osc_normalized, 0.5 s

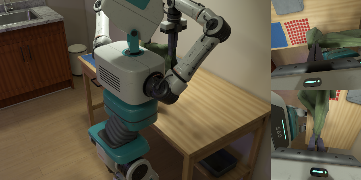R 306 -9 1191, -1 0 -100, 100 -8 -1, 8. L 324 204 1188, 0 0 -100, -9 -100 0, 4. Base. Camera -613 -928 1771, 51 68 -53, 79 -61 -2

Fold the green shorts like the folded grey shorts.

[0.208, -0.206, -0.217, 0.003, 0.073, -0.002, 0.93, 0.202, -0.196, -0.214, -0.004, -0.020, 0.001, 1.00, 0.000, 0.000, 0.000]
